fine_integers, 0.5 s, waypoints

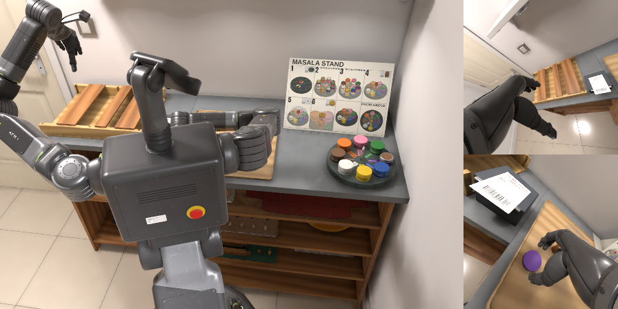R 460 -80 44, -2 1 -100, 93 -36 -3, 63, tips 15 8 124, 23 85 126, 7 86 125, -10 40 66, -21 39 59. L 494 244 465, 0 0 -100, -100 2 0, 96, tips 15 12 123, 21 -106 124, 4 -106 125, -13 -107 122, -28 -104 102. Base. Camera -759 -54 1053, 74 -12 -66, -20 -98 -5
46039,-8015,4398,-25782,-17591,236,6256,1531,773,12423,2345,8503,12556,660,8556,12493,-979,3977,6607,-2123,3907,5938,49434,24382,46480,-21984,22427,-67,9600,1507,1200,12308,2109,-10566,12424,398,-10620,12530,-1253,-10689,12155,-2813,-10438,10222,0,0,0

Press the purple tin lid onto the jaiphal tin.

46080,-7907,2181,-25780,-17588,241,6239,1513,750,12429,2341,8499,12558,663,8570,12496,-984,3981,6579,-2099,3900,5943,49424,24398,46485,-21983,22425,-58,9600,1507,1199,12309,2109,-10566,12424,398,-10619,12530,-1253,-10689,12155,-2813,-10438,10221,-16,3,-1
